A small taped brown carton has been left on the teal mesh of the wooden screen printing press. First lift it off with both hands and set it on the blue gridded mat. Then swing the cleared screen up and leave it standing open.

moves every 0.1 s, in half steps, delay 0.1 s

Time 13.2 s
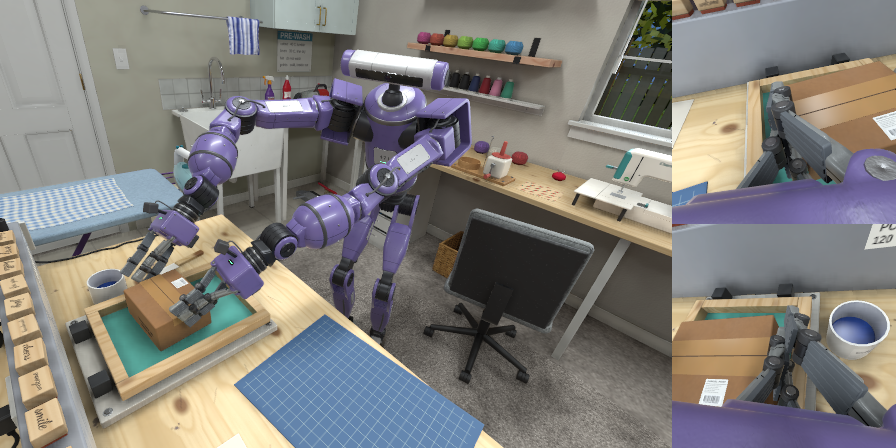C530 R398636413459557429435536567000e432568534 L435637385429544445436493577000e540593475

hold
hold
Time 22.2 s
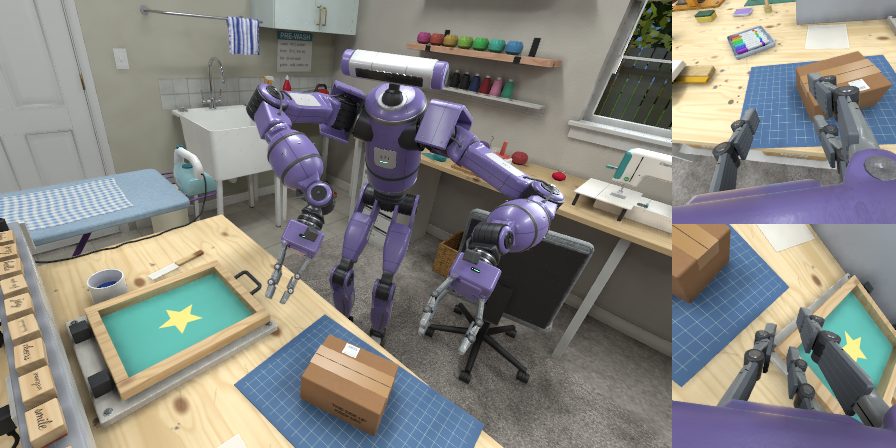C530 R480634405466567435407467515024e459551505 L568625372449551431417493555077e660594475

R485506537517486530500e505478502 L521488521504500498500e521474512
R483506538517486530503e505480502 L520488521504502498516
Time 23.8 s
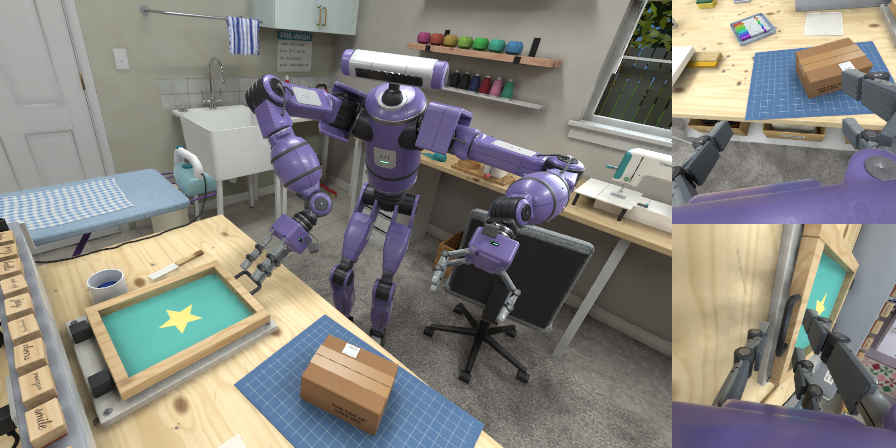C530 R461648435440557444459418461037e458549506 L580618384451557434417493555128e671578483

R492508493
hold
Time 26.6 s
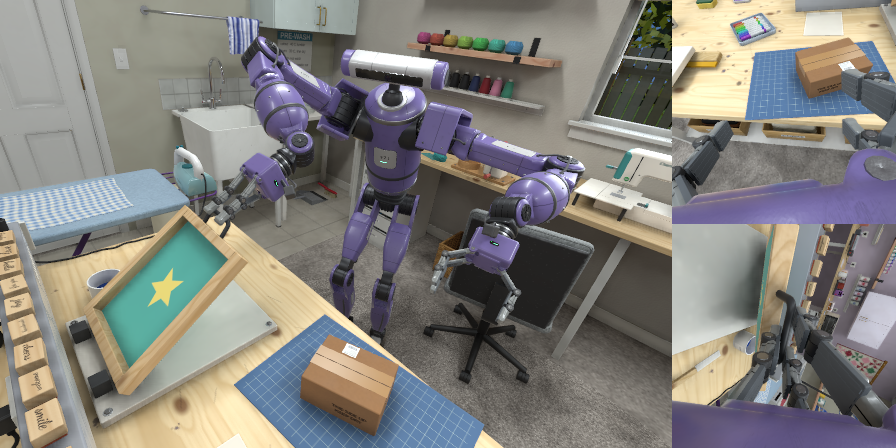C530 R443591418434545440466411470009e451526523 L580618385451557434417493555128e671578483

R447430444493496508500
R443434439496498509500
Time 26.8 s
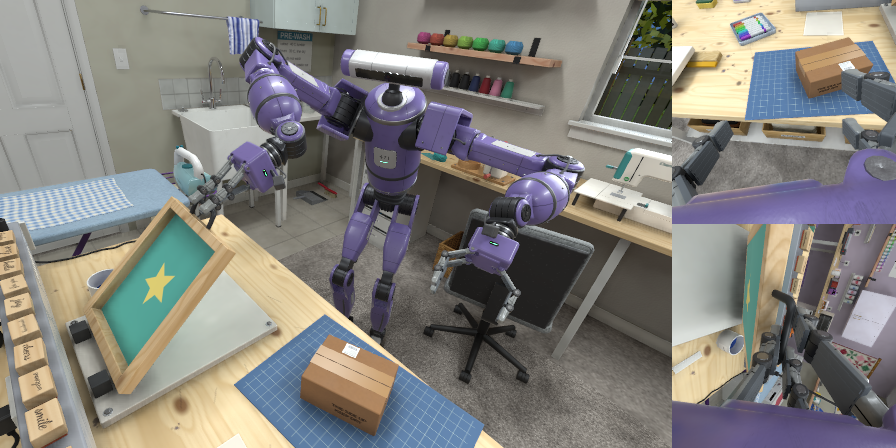C530 R437583413434543438468410472009e451526524 L580618385451557434417493555128e671578483

R442438437496498509500
R442448437496496509500
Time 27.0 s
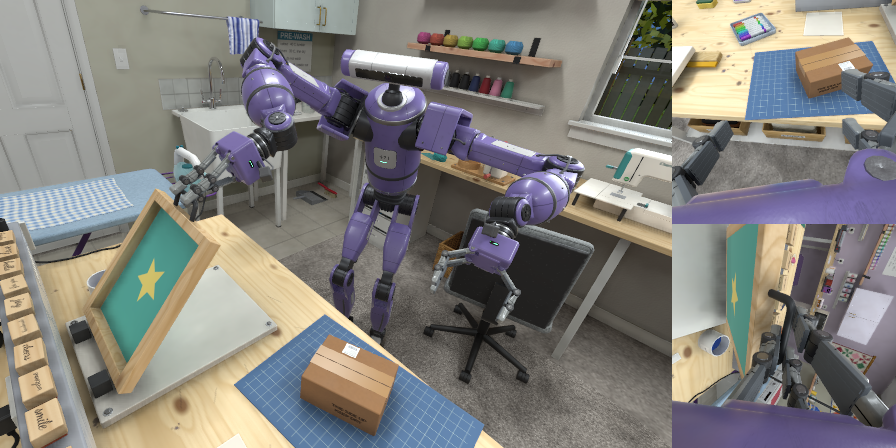C530 R432578408433541438469409473009e451526523 L580618385451557434417493555128e671578483

R445454438494496510500
R453466445496496509500
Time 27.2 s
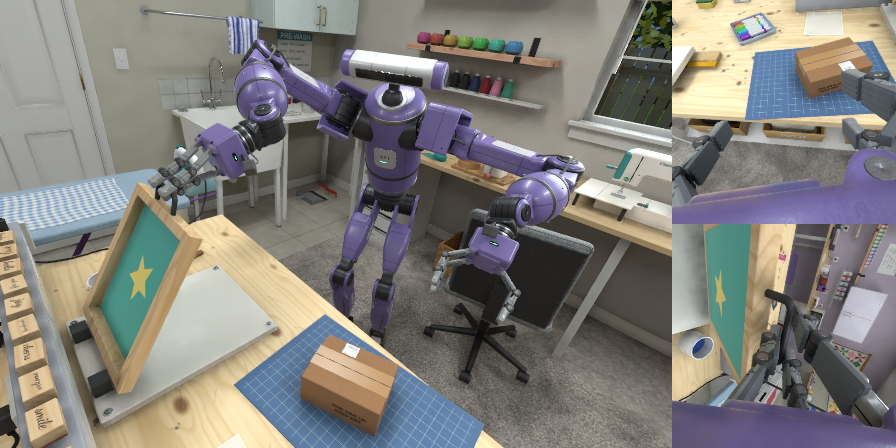C530 R424571401432538437471407475009e453528520 L580618385451557434417493555128e671578483

R462474454496496506500e515512477
R477484467498496505500
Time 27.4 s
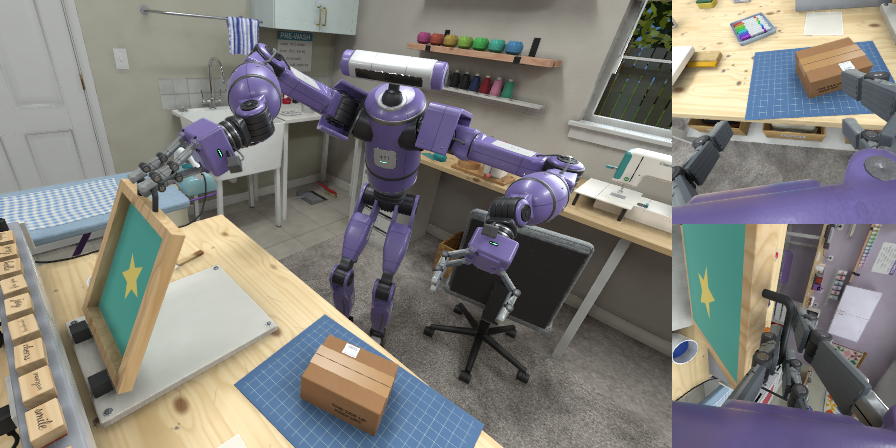C530 R419568396432536437472407476009e455530517 L579618385451557434417493555128e671578483

R487492479
R498496487500496504500
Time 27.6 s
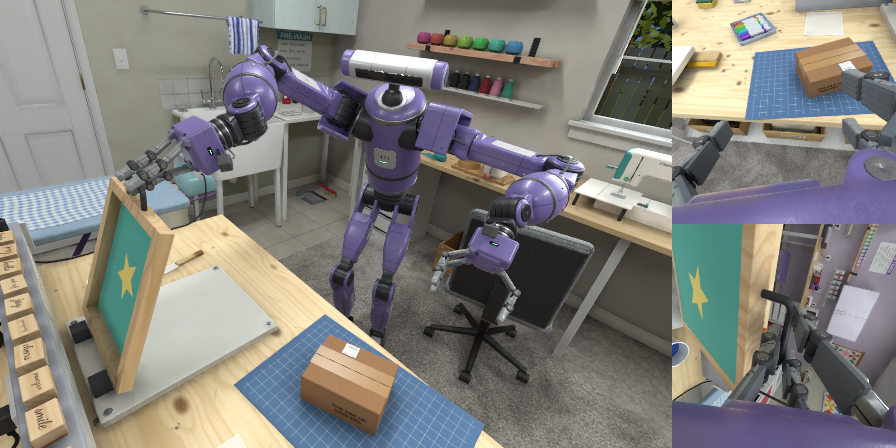C530 R417567394431535437473406477009e456530516 L579618385451557434417493555128e671578483

hold
hold
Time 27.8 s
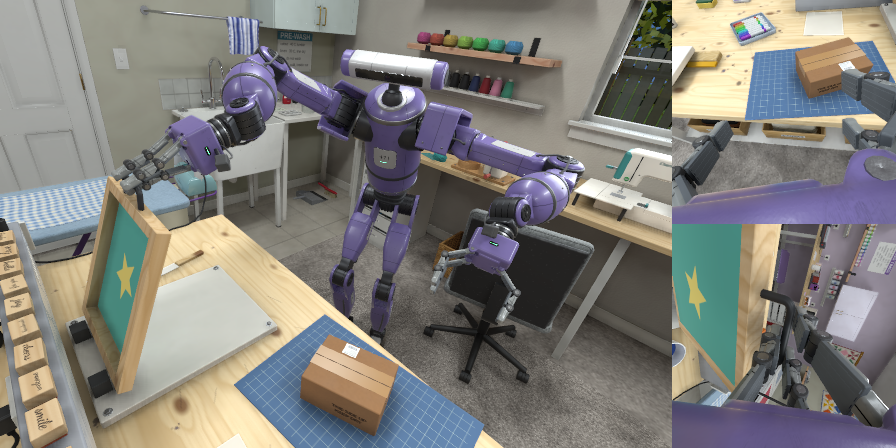C530 R416567394431535436474406477009e456531516 L579618385451557434417493555128e671578483

hold
R506502495501496502522
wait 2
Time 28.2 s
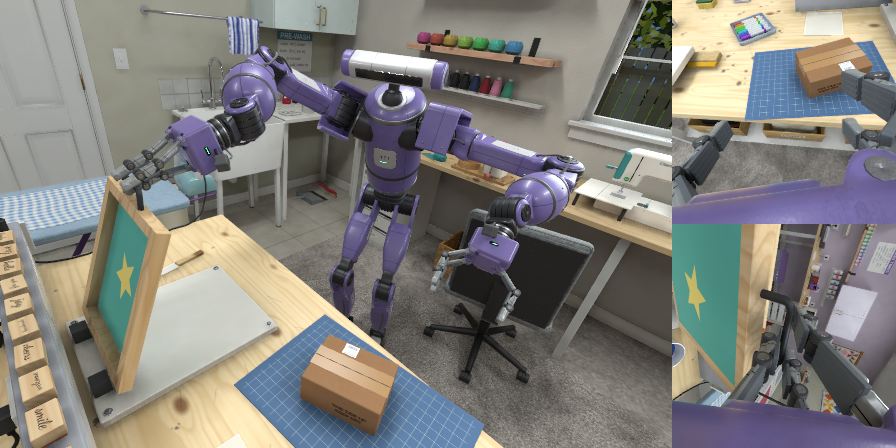C530 R416567394431535436474406477009e456531516 L579618385451557434417493555128e671578483

hold
R500504500
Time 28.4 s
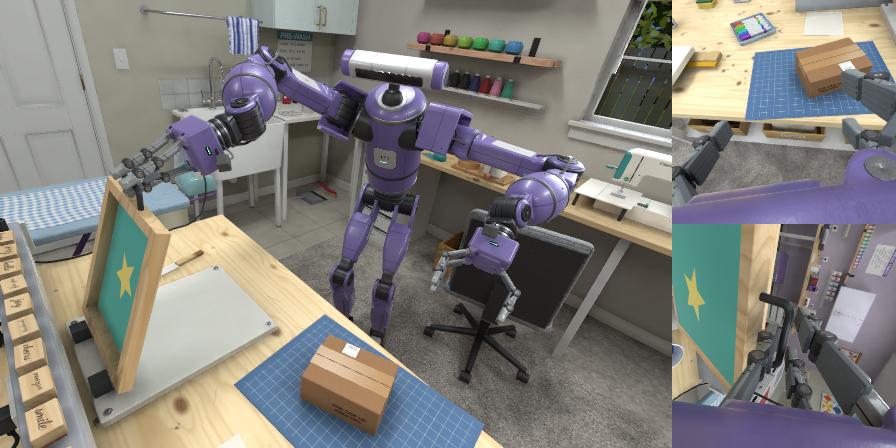C530 R417567393432534436475406477030e456531515 L580618384451557434417493555128e671578483

hold
R503500505
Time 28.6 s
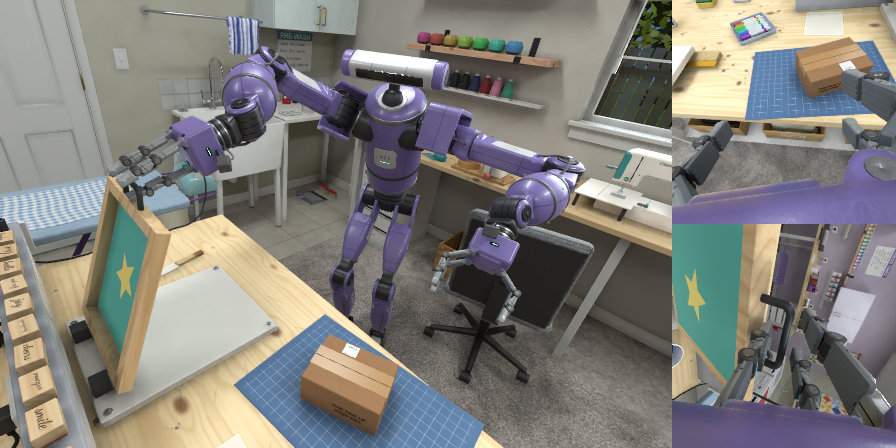C530 R417567393432534435475406477031e456531516 L580618384451557434417493555128e671578483

R512496510
R524488521501500502505
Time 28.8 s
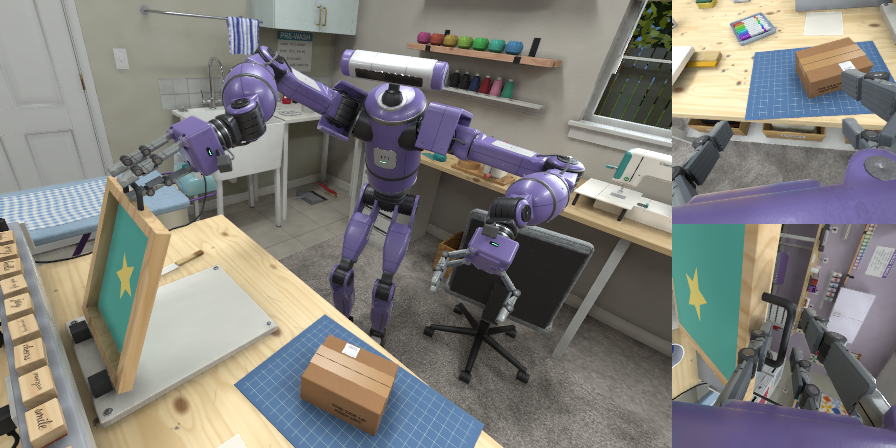C530 R418567394432534435475406477031e455530516 L580618384451557434417493555128e671578483

R538480537
R552474550500500500540
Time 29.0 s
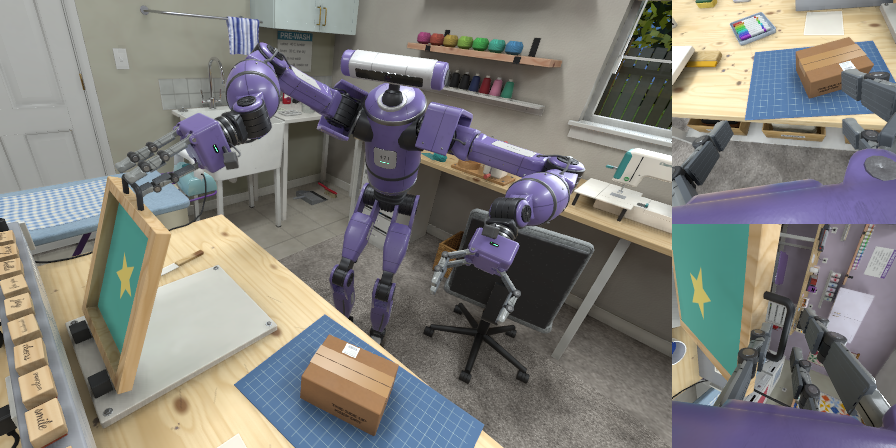C530 R422565398432534435476406476033e454527520 L580618384451557434417493555128e671578483

R561468559500500500540e492456542
R561470559500500500540e496458540
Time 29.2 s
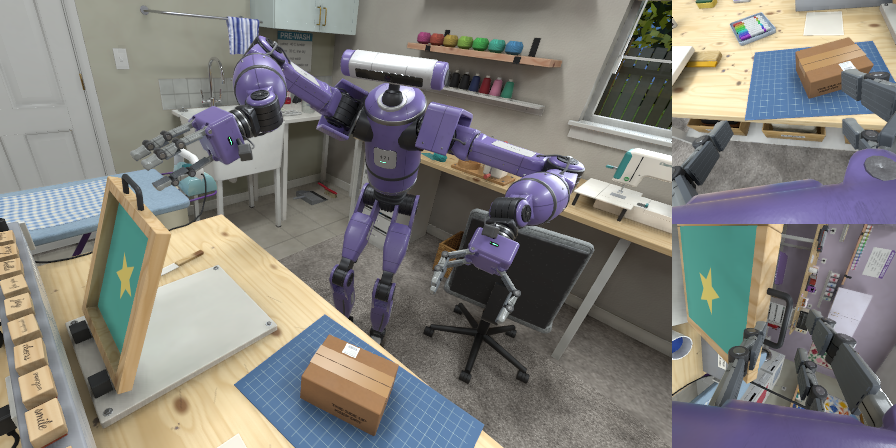C530 R429561404432533435476406477063e453522524 L580618384451557434417493555128e671578483

R555474553502502499540e489478532
R543480541502502499540e485494523
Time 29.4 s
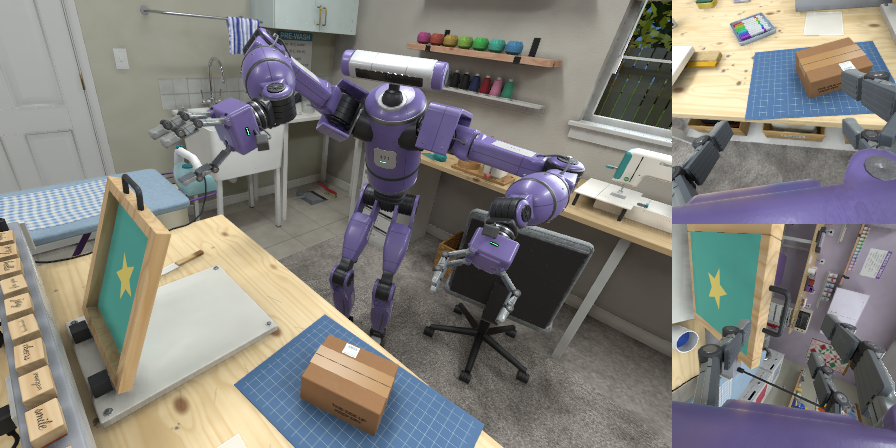C530 R435558410432533435476406477095e452519528 L580618385451557434417493555128e671578483

R529486526501500497533
R515494513
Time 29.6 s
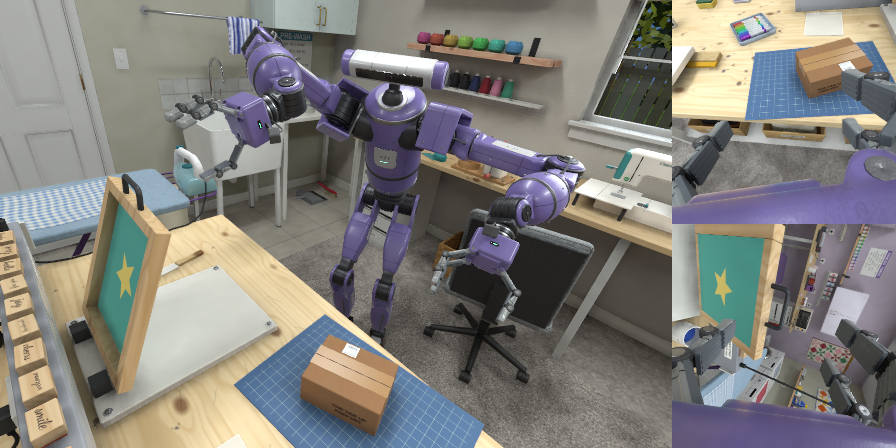C530 R439556413432534435475406477127e451519530 L580618384451557434417493555128e671578483

hold
R501500502
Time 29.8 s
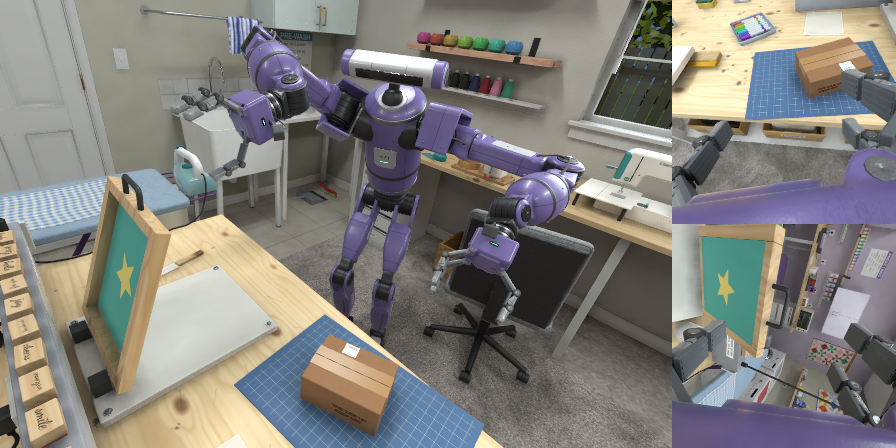C530 R439556414432534435475406476128e451519531 L580618384451557434417493555128e671578483

hold
hold
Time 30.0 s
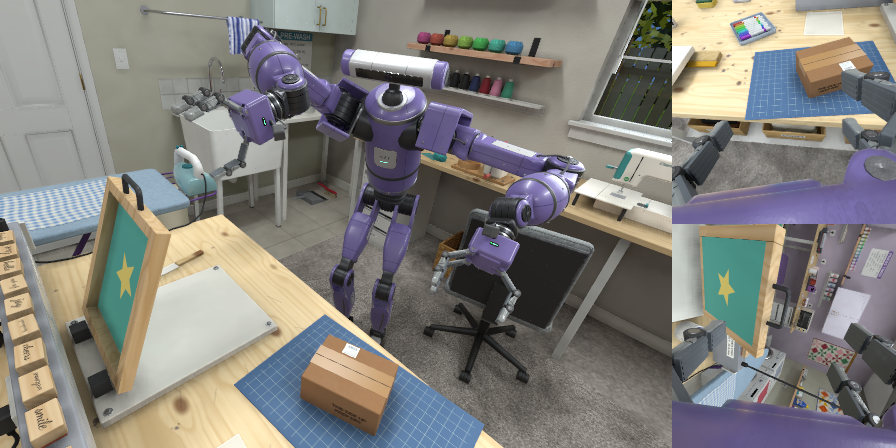C530 R439556414432534435475406476128e450519531 L580618384451557434417493555128e671578483

hold
hold
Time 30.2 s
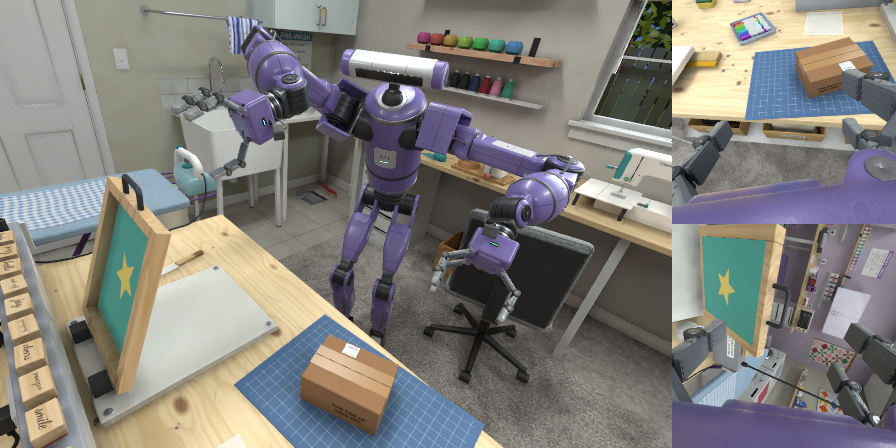C530 R439556414432534435475406476128e450519531 L580618384451557434417493555128e671578483

hold
hold
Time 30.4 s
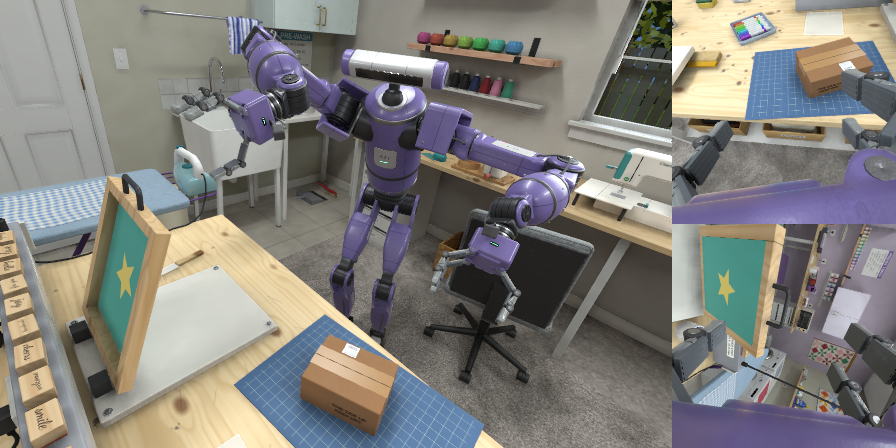C530 R439556414432535435475406476128e450519531 L580618384451557434417493555128e671578483

hold
hold
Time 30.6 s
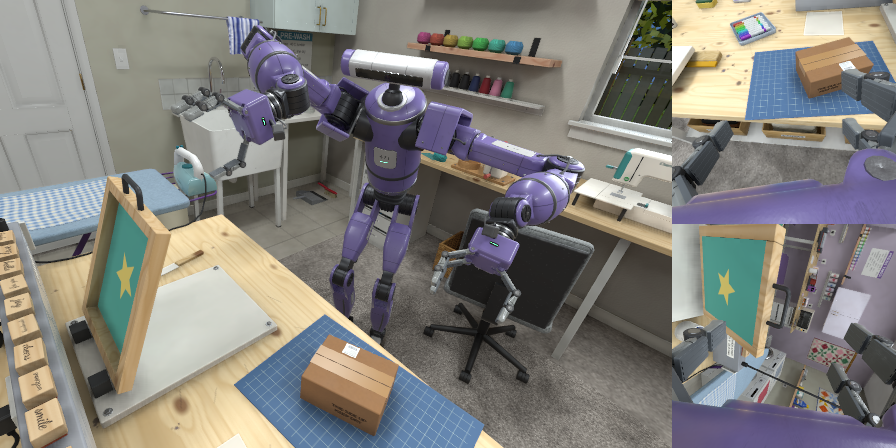C530 R439556414432535435475406476128e450519531 L580618384451557434417493555128e671578483

hold
hold
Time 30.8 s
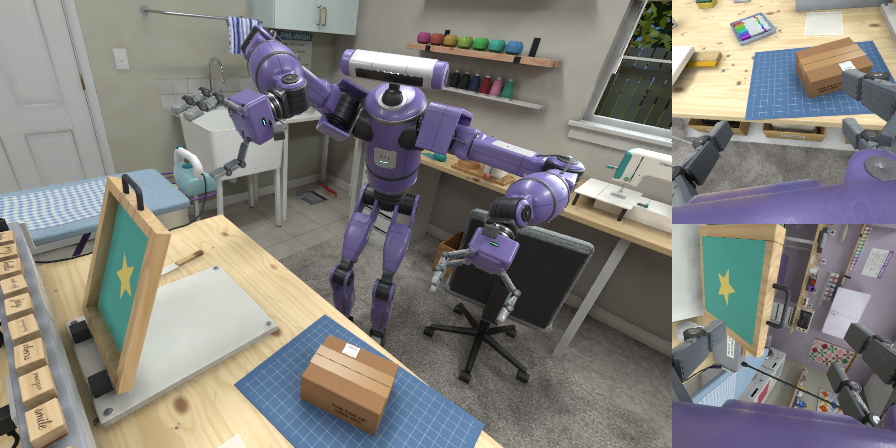C530 R439556414432535435475406476128e450519531 L580618384451557434417493555128e671578483

done
